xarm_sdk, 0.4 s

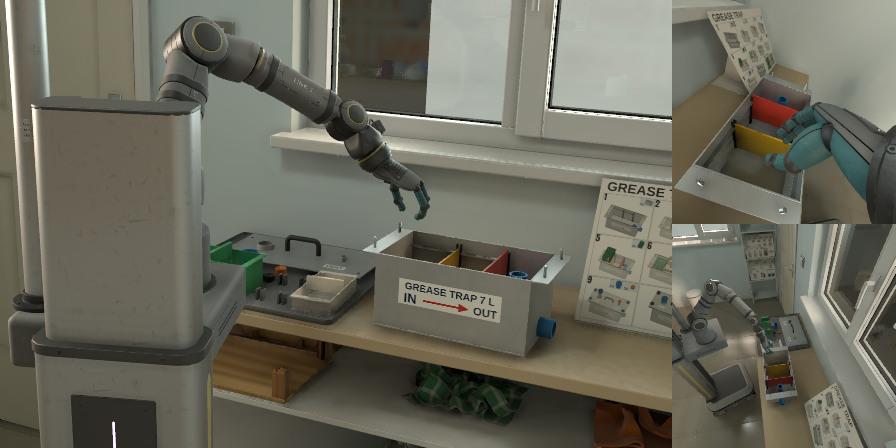R 418 -370 227, 43 -15 -89, -49 -87 -9, 27, tips 13 19 105, 18 60 105, 3 59 106. Base. Camera -1311 -408 692, 96 10 -28, 11 -99 3
arm.set_servo_cartesian([417.7, -370.4, 227.3, -174.5, -26.4, -31.9])
arm.set_gripper_position(290)
arm.move_thumb(12.8, 19.5, 104.8)
arm.move_index(17.8, 59.7, 105.5)
arm.move_middle(3.1, 59.4, 105.6)
base.move(0.0, 0.0, 0.0)

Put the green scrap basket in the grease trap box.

arm.set_servo_cartesian([445.3, -261.4, 224.7, -168.7, -26.3, -32.5])
arm.move_thumb(13.0, 19.1, 104.9)
arm.move_index(17.7, 59.8, 105.8)
arm.move_middle(3.1, 59.6, 105.6)
